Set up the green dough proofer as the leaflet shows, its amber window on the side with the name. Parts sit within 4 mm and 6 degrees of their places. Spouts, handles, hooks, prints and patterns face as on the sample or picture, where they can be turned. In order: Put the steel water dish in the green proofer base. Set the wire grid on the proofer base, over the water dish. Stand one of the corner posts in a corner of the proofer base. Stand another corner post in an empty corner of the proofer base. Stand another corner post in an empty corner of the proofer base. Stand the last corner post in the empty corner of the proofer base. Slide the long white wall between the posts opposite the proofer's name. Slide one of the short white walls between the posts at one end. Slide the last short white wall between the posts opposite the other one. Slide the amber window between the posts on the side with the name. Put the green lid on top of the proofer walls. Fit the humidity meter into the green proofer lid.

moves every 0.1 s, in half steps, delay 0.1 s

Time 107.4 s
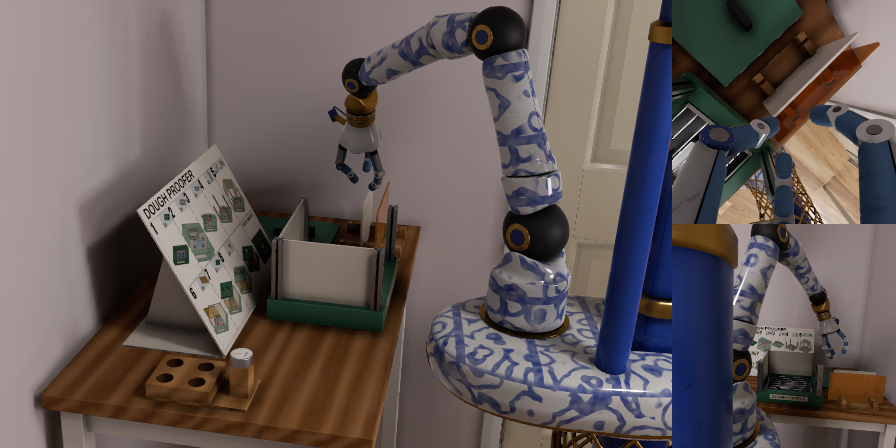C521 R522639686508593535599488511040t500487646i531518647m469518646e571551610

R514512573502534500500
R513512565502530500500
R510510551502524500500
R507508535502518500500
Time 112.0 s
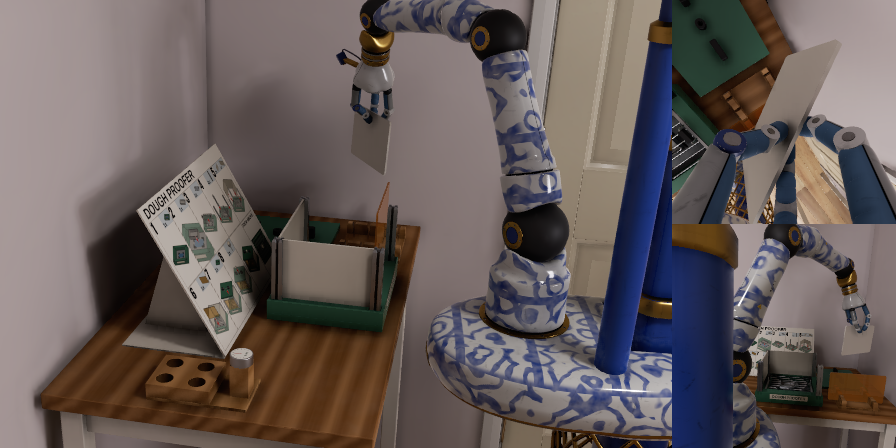C521 R527609706500593537593486534008t500496645i513510647m487510647e574552617

R495430476500464498500
R489444463500464500500
R486462450500464500500
R483474436500464500500
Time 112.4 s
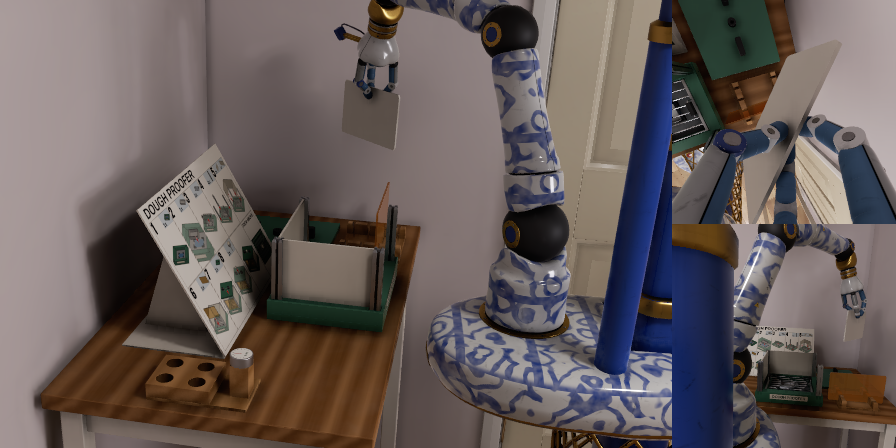C521 R525596700490593536580486558008t500496645i513510647m487510647e578550613

R479490427500464500500
R478504421500464500500
R479518425500464500500
R482530430500462498500
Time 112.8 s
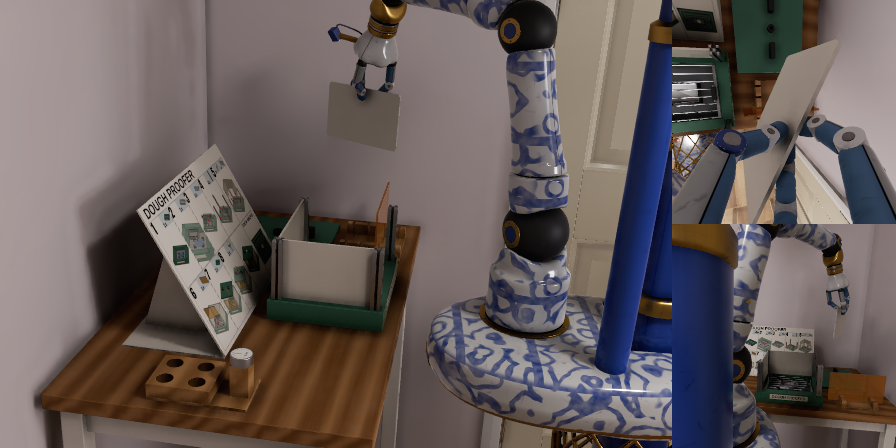C521 R521595684481592533562485577008t500496645i513510647m487510647e583547603

R484546440500462498500
R486556448498464500500
R488564460498466500500
R491566467500470500500
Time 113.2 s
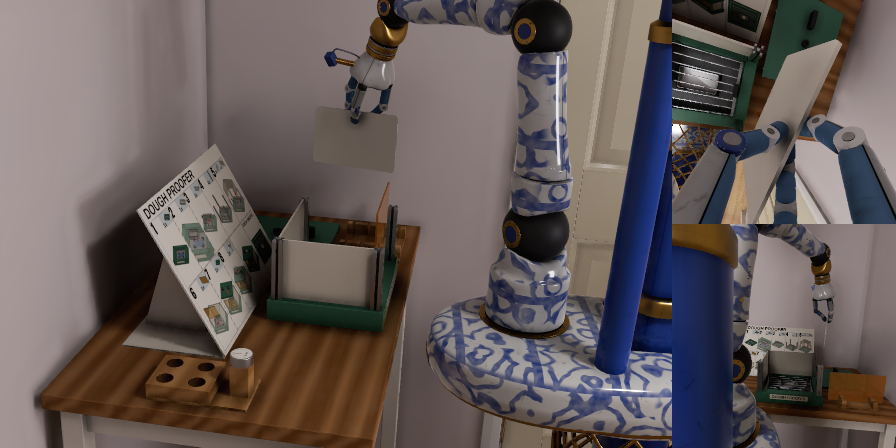C521 R517605672474593527539484591008t500496645i513510647m487510647e587545594

R493554477500476500500
R497538482500482500500
R498520492
hold
